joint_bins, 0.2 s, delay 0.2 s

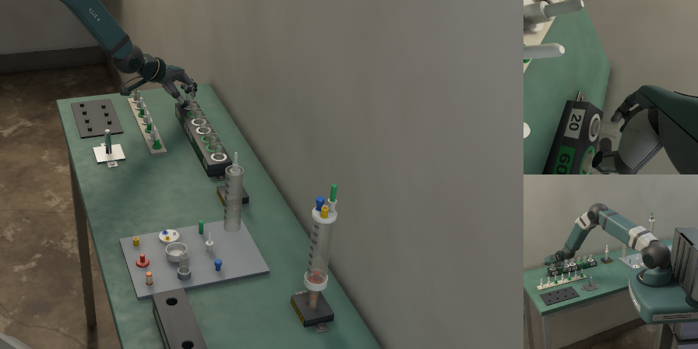R joints 51 68 78 -23 -54, 502 -583 54, -9 -67 -74, 98 -19 6, 15, tips 17 26 107, 17 68 107, 7 44 69. Torso joints 771. Base. Camera -1209 -820 980, 83 2 -56, 6 -100 6

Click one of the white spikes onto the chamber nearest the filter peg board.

125 120 136 133 144 22 128 130 128 128 126 128 128 128 128 128 128 128 128
